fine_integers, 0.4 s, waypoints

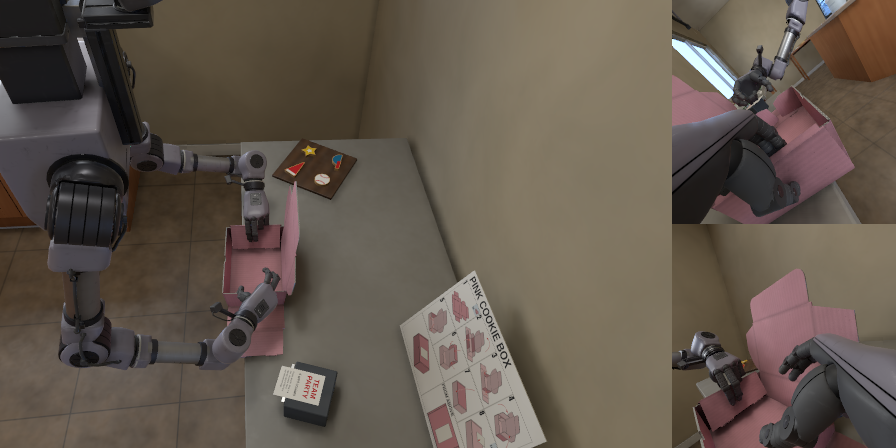R 316 -73 124, -6 86 -51, 91 25 33, 65, tips 15 6 124, 24 87 125, 5 87 125, -11 40 66, -27 38 59. L 338 154 48, 0 -29 -96, 12 95 -29, 28, tips 15 -27 123, 23 -70 125, 5 -69 125, -12 -43 55, -28 -39 52. Base. Camera 266 -819 1252, 22 61 -76, 97 -24 8
31629,-7278,12376,-12279,-19704,-10731,6542,1493,638,12444,2410,8653,12536,500,8707,12529,-1129,3988,6576,-2707,3773,5928,33832,15437,4848,1894,30859,-4633,2803,1547,-2661,12333,2254,-6998,12522,500,-6930,12522,-1180,-4295,5491,-2752,-3920,5234,0,0,0

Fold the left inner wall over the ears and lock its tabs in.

31427,-7507,11256,-13188,-16083,-12270,6544,1486,687,12439,2427,8668,12536,500,8722,12532,-1137,3988,6519,-2709,3772,5936,33423,15529,3441,1743,31241,-4508,1261,1545,-2864,12289,2273,-6794,12494,500,-6375,12445,-1155,-4204,5737,-2713,-3856,5244,1,-10,-2
